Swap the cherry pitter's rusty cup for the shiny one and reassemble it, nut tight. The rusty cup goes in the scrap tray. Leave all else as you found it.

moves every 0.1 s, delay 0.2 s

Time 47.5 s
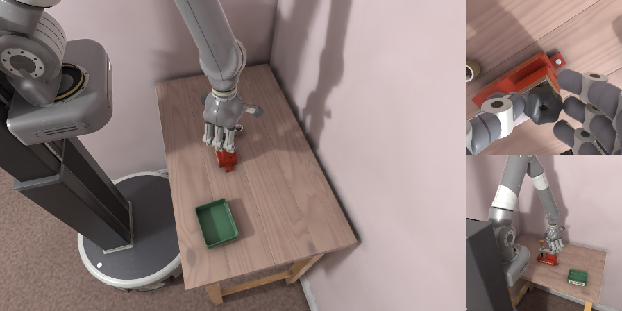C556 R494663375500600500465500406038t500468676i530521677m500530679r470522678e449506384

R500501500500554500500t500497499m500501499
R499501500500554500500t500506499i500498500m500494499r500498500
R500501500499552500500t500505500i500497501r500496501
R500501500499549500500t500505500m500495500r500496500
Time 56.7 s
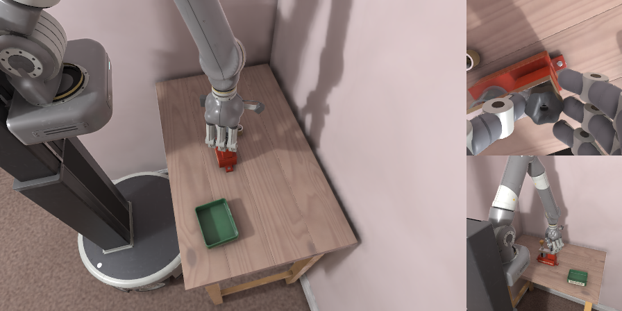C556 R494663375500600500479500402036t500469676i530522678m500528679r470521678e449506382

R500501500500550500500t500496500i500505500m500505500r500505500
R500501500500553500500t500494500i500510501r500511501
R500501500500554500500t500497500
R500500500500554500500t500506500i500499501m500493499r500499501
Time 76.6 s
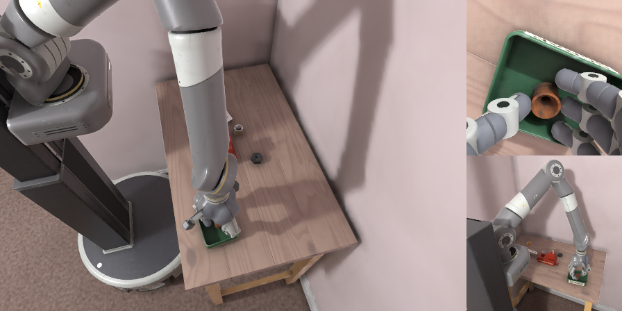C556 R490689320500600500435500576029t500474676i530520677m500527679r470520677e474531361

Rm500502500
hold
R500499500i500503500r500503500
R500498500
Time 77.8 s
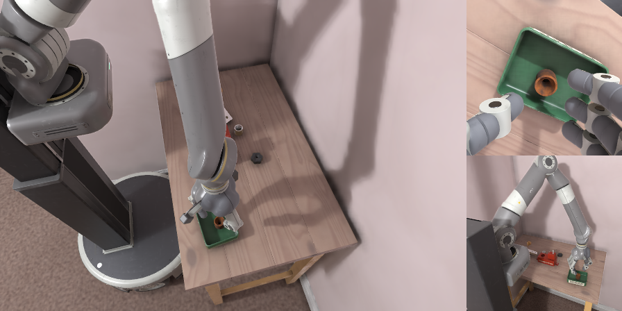C556 R490674320501600500429501571043t500466676i530532678m500532678r470532678e466521368

R503476513499481500500
R503482516499482499500
R503488518499482499500
R503492520498481499500
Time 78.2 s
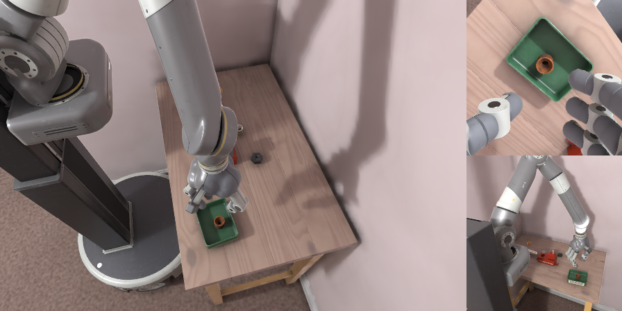C556 R490659324502600499412502547044t500465676i530533678m500533678r470533678e456510372

R503496523498481498500
R504499524498482498500
R503500524498482498500
R504500525499481498500
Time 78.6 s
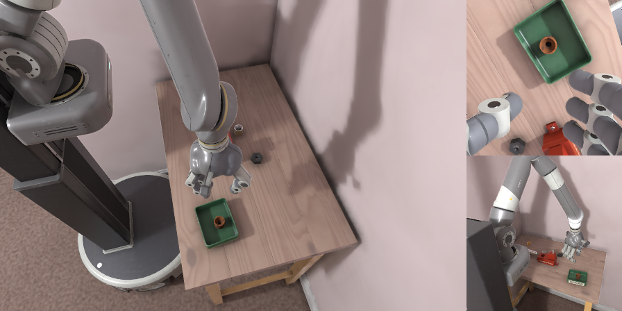C556 R491655331504600498403505524044t500465676i530533678m500533678r470533678e449505375

R503500525499482498500
R504499524498482497500
R504500524498482498500
R504500524498481498500
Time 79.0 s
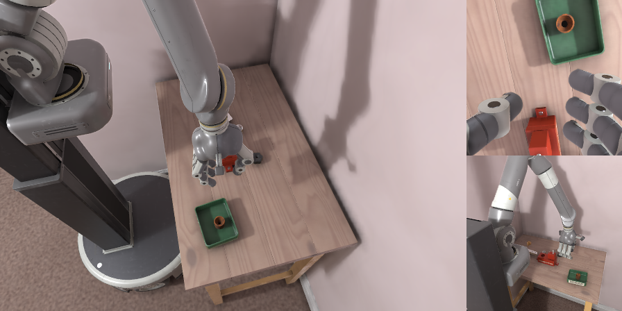C556 R493655343509600497401508492044t500465676i530533678m500533678r470533678e445503377

R504500524499481498500
R503500525499482499500
R503500525499482499500
R504500525499481499500
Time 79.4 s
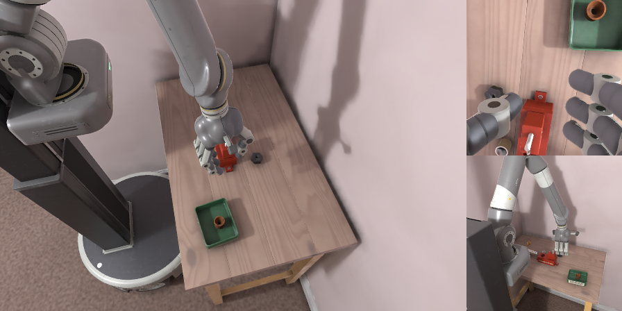C556 R495655354513599497407511464044t500465676i530533678m500533678r470533678e442501379

R504499523499481500500
R504499524499482501500
R505500525499482501500
R505500525499481501500
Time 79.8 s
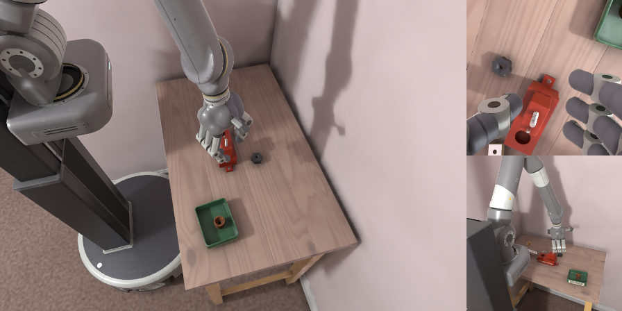C556 R497655365514599498421510439044t500465676i530533678m500533678r470533678e441500381

R504500524499481501500
R504500524499482502500
R504500524499482503500e503502503
R505500524499482503500
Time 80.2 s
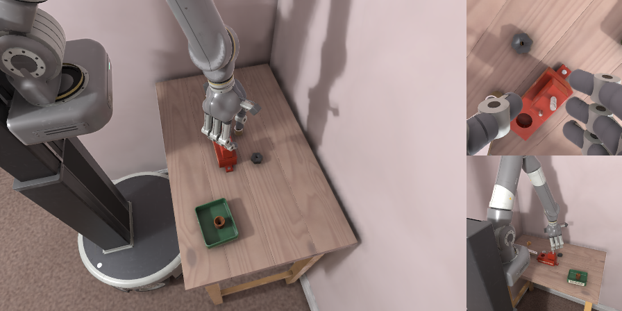C556 R498655374513599500439508421044t500465676i530533678m500533678r470533678e441501384

R504500523499482502500
R504499525499481502500
R504499525499481503500
R505500525499482503500
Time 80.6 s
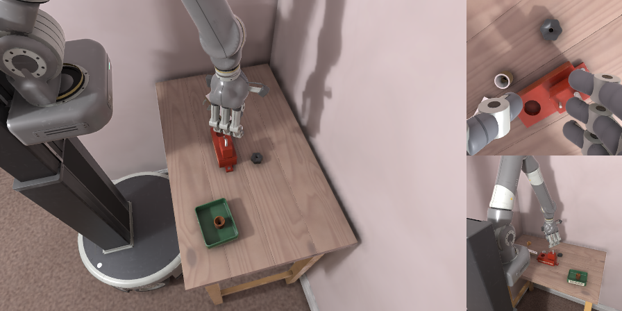C556 R500655385509600501463504407044t500465676i530533678m500533678r470533678e443502387

R505503523499482503500
R504505522500481502500
R503509520500481502500
R502513517499482502500
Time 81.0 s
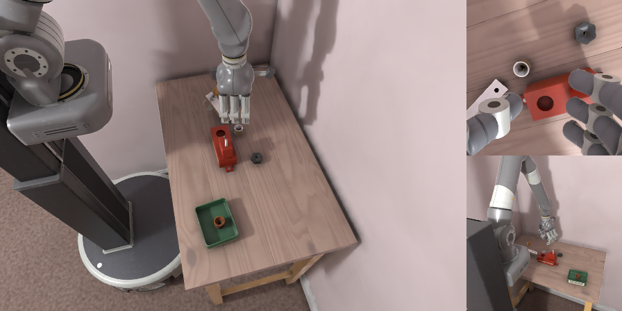C556 R502655397504600501494501400044t500465676i530533678m500533678r470533678e445504390

R503519515499482501500
R502525513500481501500
R502533507500481501500
R501539504500482500500
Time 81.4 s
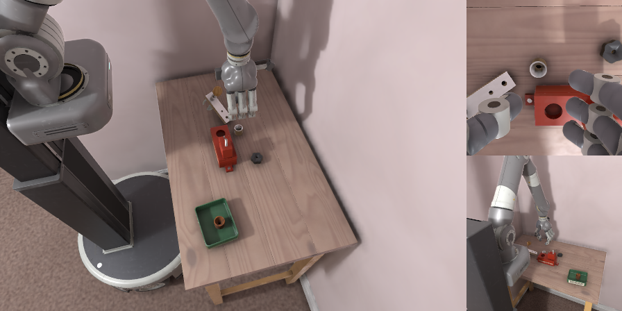C556 R503661405501600500522500403044t500465676i530533678m500533678r470533678e451509393

R500538502500485500500
R500532501500488500500
R500518499500493499500
hold
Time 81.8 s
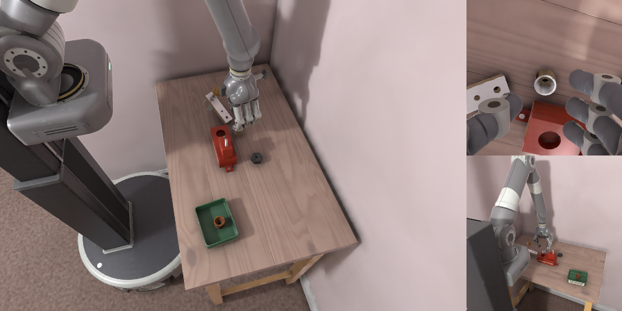C556 R504677407499600500548500412044t500465676i530533678m500533678r470533678e462519395

R499499500
hold
R500501500
R500504500
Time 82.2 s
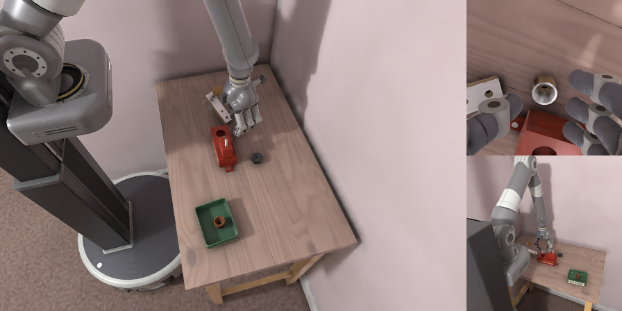C556 R504682407500600500553500415044t500465676i530533678m500533678r470533678e465522396

R500508500
R500513500
R500516500t500505500i500496500m500496500r500496500
R500513500t500511500i500489500m500489500r500489500
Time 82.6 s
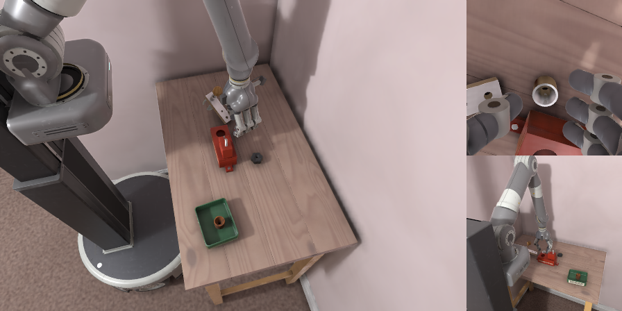C556 R504683407500600500553500415044t500465676i530533678m500533678r470533678e466524396

R499509500t500508498i500496499m500497499r500496499
R500505500t500503500i500498500m500498500r500498500
R500503499t500503499i500499500m500499500r500499500
Rt500513496i500492499m500492499r500492499
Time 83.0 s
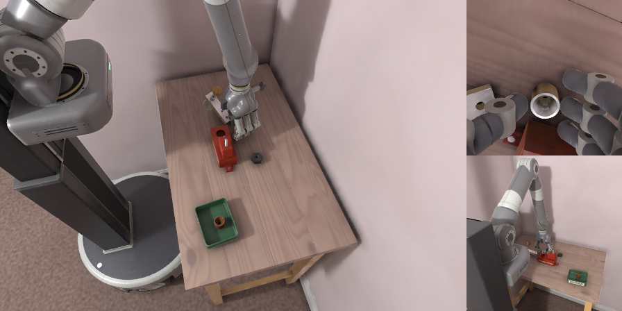C556 R504689407500600500553500415030t500472676i530526678m500526678r470526678e469528397

Rt500524490i500486496m500487496r500486496
Rt500528488i500485495m500484495r500485495
Rt500521491i500491497r500491497
R500499500t500513495m500477493
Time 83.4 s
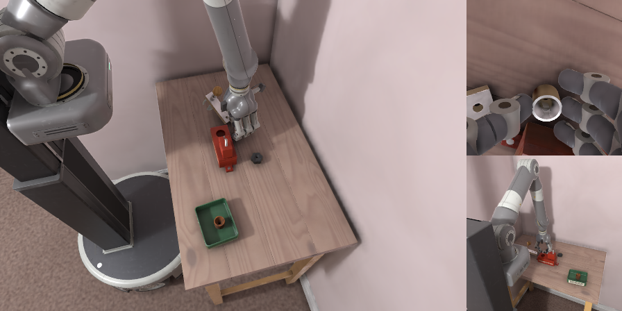C556 R504690407500600500553500415024t500479674i530520677m500527678r470520677e470528397

R500493500t500506498i500501501m500481495r500501501
R500483500500502500500t500502500i500503502m500483496r500504502
R499470500500509500500t500500501i500505502m500485496r500505502
R500460500500515500500t500499501i500506502m500487497r500506502e477472494
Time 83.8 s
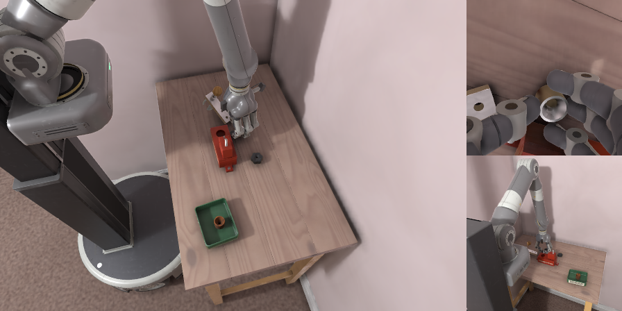C556 R504689407500600500553500415023t500485672i530511674m500531679r470511674e469527397

R500455500500517500500t500499501i500505502m500489498r500505502e473470494
R500455499500518501500t500499500i500505502m500492498r500504502e470471498
R500455500500518501500r500503501
R500456500500518500500t500500499i500503501m500495499r500503501
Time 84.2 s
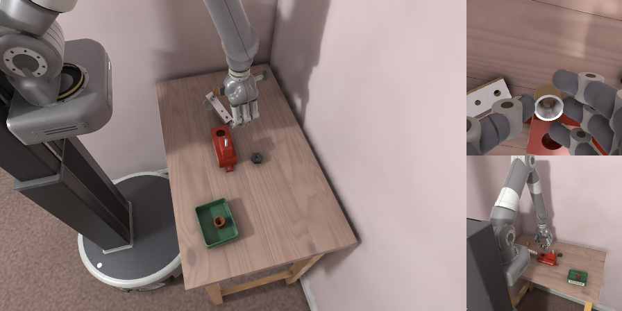C556 R504675407501600500539500408025t500479675i530516676m500528679r470517676e459516395

R498461499500519500500
R496467498500519501500t500503499i500501500m500494498r500501500
R496474497500518501500t500506498i500499499m500493497r500499499
R495480495500518501500t500509498i500497499m500492498r500497499
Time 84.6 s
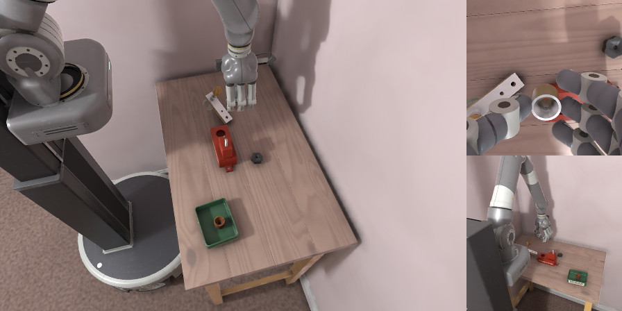C556 R504656407501600500512500401026t500476676i530520678m500526679r470520678e446505395

R493485494500518501500t500510497i500497499m500492498r500497499
R492489494500518500500t500510497i500497499m500491497r500497499
R491493493499518500500t500508497m500490497
R490497492499518500500t500505498i500499500m500491497
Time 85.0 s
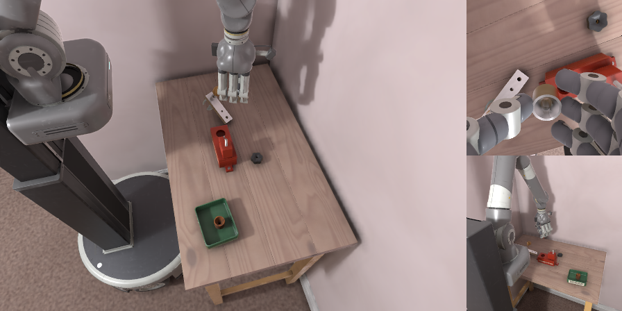C556 R501644405500600501480501402025t500478675i530519677m500526679r470519677e437500394

R489499492500518500500t500503500i500501501m500491498r500501501
R489500492500518501500t500502500m500492498
R489502492500518501500i500502501r500502501
R490504493500518500500t500502499m500494498
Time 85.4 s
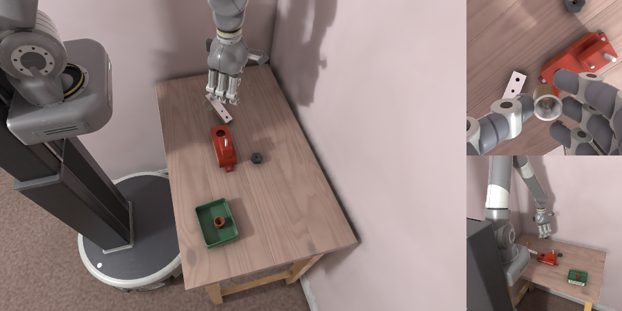C556 R496643402500600500454501411025t500478675i530517677m500527679r470517676e433498394

R491507494500518500500i500502500r500502500
R492511494499518500500t500501499
R493518494499518500500m500496499
R494523496500518500500t500503499m500495499
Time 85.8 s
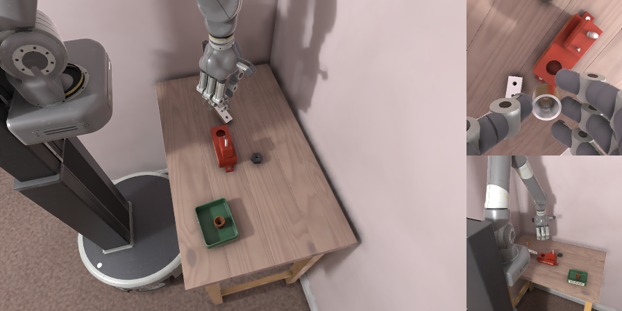C556 R492644399500600501434501425026t500476676i530519678m500526679r470519677e431497394

R496530497500518500500t500506498i500499500m500494498r500499500
R497536498500518500500t500509498i500497500m500492498r500497500
R499541499500518500500
R500541500500517500500t500507498e534524504
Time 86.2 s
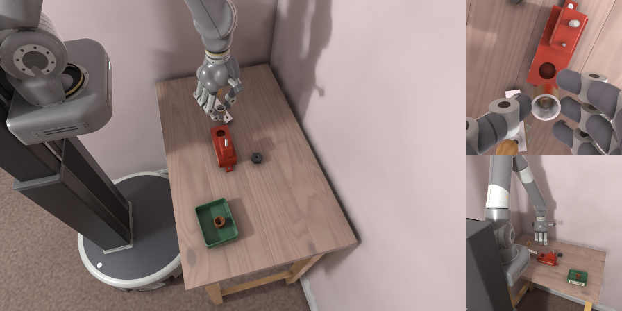C556 R489655397500600500414500450026t500476676i530520677m500525678r470520677e438502398

R500532500500512500500t500504499i500501500m500493498r500501500e527519500
R499520499500508499500t500502499m500493498e517513499
R499509500t500501499i500502500m500494498r500502500e508506499
Ri500502500r500502500e502502499
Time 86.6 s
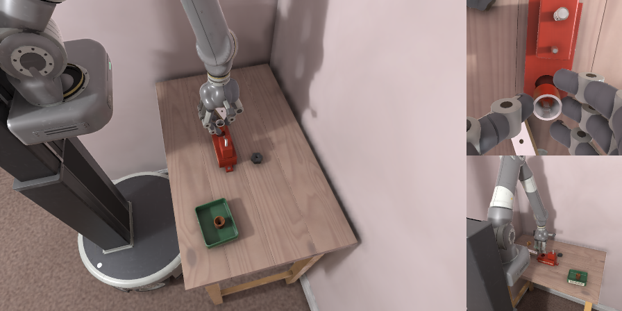C556 R489672396499600500404499472025t500478676i530518677m500526679r470518677e452511402

R501499500501500500500t500501500m500495499
Rt500502499
Rt500505499i500499500m500494498r500499500
R500500501t500506498
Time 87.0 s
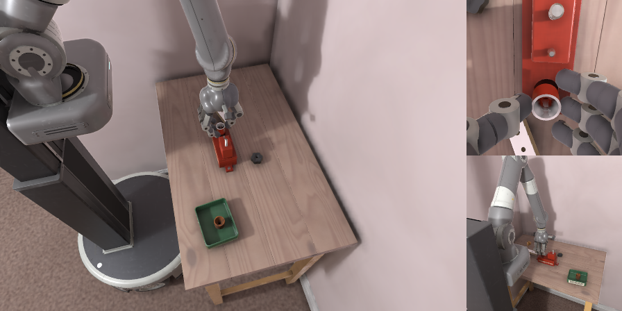C556 R489674396500600500403500475026t500476676i530520677m500525679r470520677e454513401

R499504501m500493498
R498508500m500494499
R499509500t500504499
R500509500t500503499i500501500r500501500
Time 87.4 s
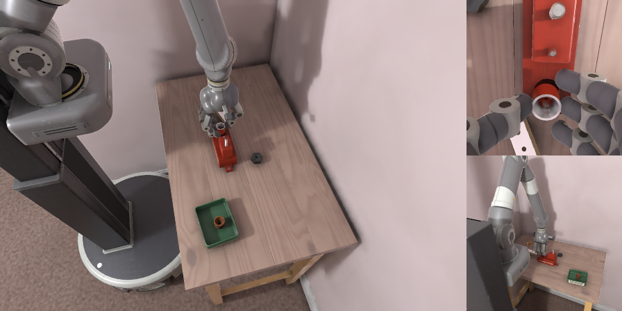C556 R489675397500600500403500475025t500477676i530519677m500525679r470519677e454513401

R500508500t500502499m500494498
R500508500m500495498
hold
R500501500t500504499m500494499
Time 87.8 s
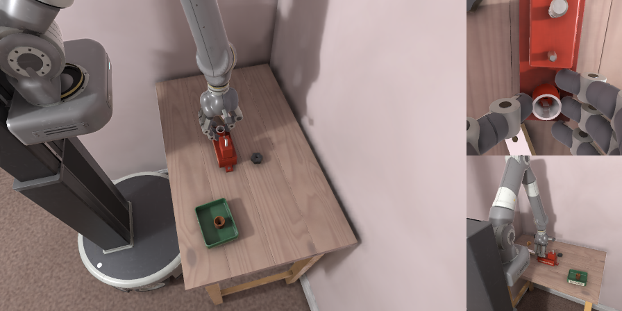C556 R489679397500600500403500475026t500477676i530520677m500526679r470520677e458516400

Rt500507498i500498499m500492498r500498499
Rt500509498m500491498r500497500
R500502500t500506499m500493499r500498500
Rt500501499i500500501m500498499r500501500
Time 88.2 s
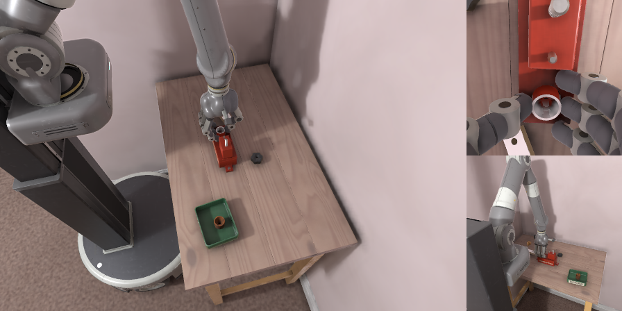C556 R489680397500600500403500475025t500477676i530519677m500525678r470519677e459517400

R499501500t500498500i500502501m500501500r500503500
Rt500496500i500504501m500502500r500504500
Rt500496500i500505500m500503500r500505500
R500501499t500495500i500506500m500505500r500505500
Rt500489500i500510500m500510500r500510501
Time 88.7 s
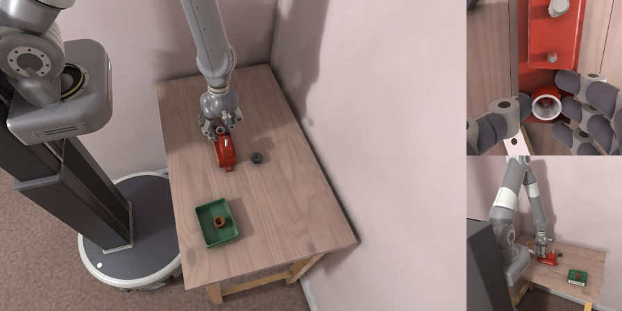C556 R489680397500600500403500475027t500476676i530519677m500526678r470520677e458517400

Rm500510500
Rt500494501i500508501m500510501
Rt500498500i500506500r500503500
R500500500t500497500i500509500m500503500r500506500
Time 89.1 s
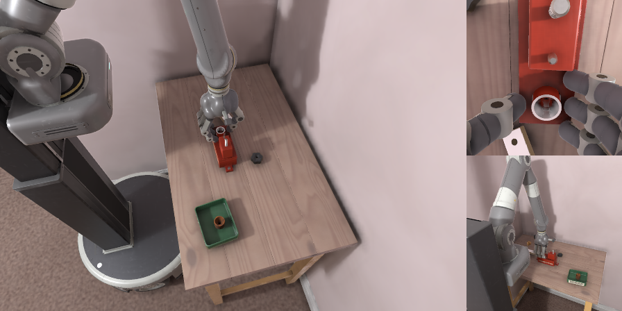C556 R489680397500600500403500475042t500467676i530529677m500533678r470529678e459517400

R499495500i500509501m500498500r500507501
R499488500i500507501
R500480501i500500501m500497500r500502500
R501477503501498501500i500497500r500499500
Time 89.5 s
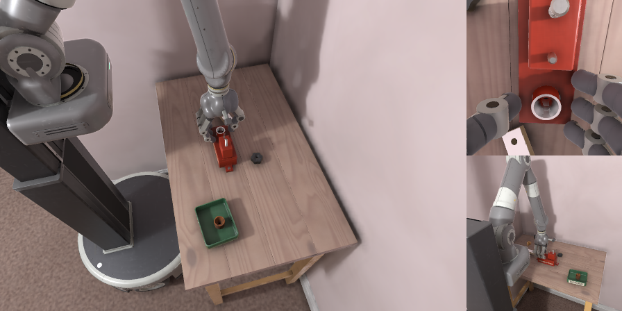C556 R489679397500600500403500475051t500464676i530537678m500538678r470535678e458516400

R502483510505494503500
R503492516509490505500r500499500
R504499519511488506500
R504502521512487506500i500499500
